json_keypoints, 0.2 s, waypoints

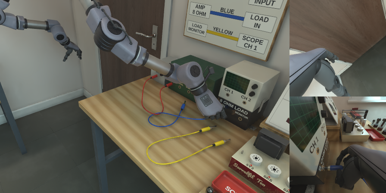R 356 -782 31, 55 -1 -84, -30 -94 -18, 0, tips 11 37 107, 22 57 110, 5 45 63, -12 43 56, -28 40 51. L 191 245 -26, -12 32 -94, -99 -11 9, 96, tips 15 12 123, 26 -105 124, 5 -106 125, -16 -106 122, -40 -102 103. Base. Camera -324 -1095 542, 56 63 -54, 76 -65 3
{"right": {"points": [290.5, -780.8, 131.8, 359.0, -772.7, 33.1, 353.1, -791.4, 29.5], "thumb": [11.1, 36.6, 107.0], "index": [21.7, 56.5, 109.5], "middle": [5.0, 45.0, 62.9], "ring": [-11.8, 42.9, 56.5], "little": [-27.7, 39.8, 50.9]}, "left": {"points": [205.5, 206.5, 87.2, 133.5, 238.5, -20.3, 248.3, 250.9, -30.9], "thumb": [15.0, 12.0, 123.1], "index": [25.9, -105.4, 124.4], "middle": [5.0, -106.2, 125.3], "ring": [-16.1, -106.3, 121.7], "little": [-39.7, -102.0, 103.2]}, "base": [0.0, 0.0, 0.000]}

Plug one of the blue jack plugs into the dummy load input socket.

{"right": {"points": [305.5, -777.5, 134.7, 377.5, -770.6, 38.5, 371.6, -789.4, 34.8], "thumb": [20.6, 62.1, 89.9], "index": [19.7, 30.5, 88.2], "middle": [5.0, 45.0, 62.4], "ring": [-11.6, 42.0, 56.2], "little": [-27.5, 39.9, 50.8]}, "left": {"points": [208.8, 206.6, 87.7, 137.1, 238.5, -20.0, 251.9, 250.9, -30.3]}}
